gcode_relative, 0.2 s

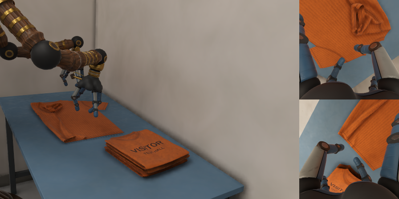R 548 -250 967, -26 1 -96, 96 0 -26, 51, tips 0 -35 179, 146 0 158, 0 36 179, -146 0 158. L 647 251 967, -14 0 -99, -99 0 14, 50, tips 0 35 179, 146 0 157, 0 -35 179, -146 0 158. Base. Camera 21 -1631 1489, 53 79 -30, 84 -54 7

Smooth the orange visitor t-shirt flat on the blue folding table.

T1 G91 G1 X-2.5 Y0.2 Z-0.9 A0.0 B0.0 C2.0 S40.2
T1 M100 (thumb) 0.0 5.8 0.0
T1 M100 (middle) 0.1 -5.6 0.1
T2 G91 G1 X-2.2 Y0.5 Z-0.9 A0.0 B0.1 C-2.0 S40.7
T2 M100 (thumb) 0.0 -5.3 -0.5
T2 M100 (middle) 0.0 6.6 0.0
